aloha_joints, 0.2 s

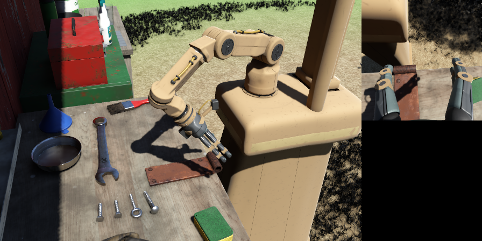R joints -25 64 59 -118 -114 145, 285 209 996, -66 14 -74, 4 99 16, 106, tips 0 -63 122, 10 62 123, -10 62 123. Torso joints 538. Camera 585 923 1612, -21 -79 -57, -97 26 0
[-0.434, 1.115, 1.023, -2.060, -1.994, 2.525, 1.00, 0.000, -0.063, 0.122, 0.010, 0.062, 0.123, -0.010, 0.062, 0.123, 0.538]

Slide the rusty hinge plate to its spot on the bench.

[-0.423, 1.197, 0.945, -2.062, -2.135, 2.554, 1.00, 0.000, -0.063, 0.122, 0.010, 0.062, 0.123, -0.010, 0.062, 0.123, 0.538]
